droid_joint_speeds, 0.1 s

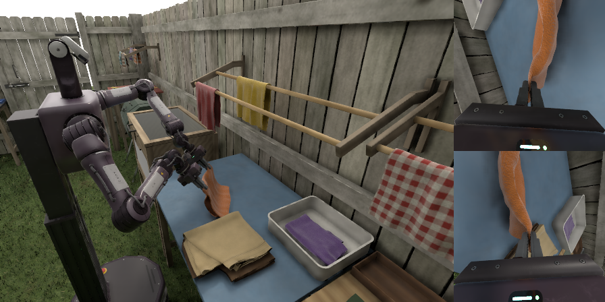R joints 19 46 -55 121 32 -90 -33, 488 -219 161, 56 -32 -76, 66 -38 65, 5. L joints 99 12 -126 92 -29 -24 46, 582 -55 161, 56 -32 -76, -66 38 -65, 5. Torso joints 809. Base. Camera 150 -1094 811, 42 79 -44, 88 -47 -1

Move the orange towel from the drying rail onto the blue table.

[0.05, 0.03, -0.10, 0.02, -0.01, -0.02, 0.09, 0.97, -0.01, 0.01, -0.01, 0.01, 0.01, -0.01, -0.01, 0.98, 0.000, 0.000, 0.000, 0.00]
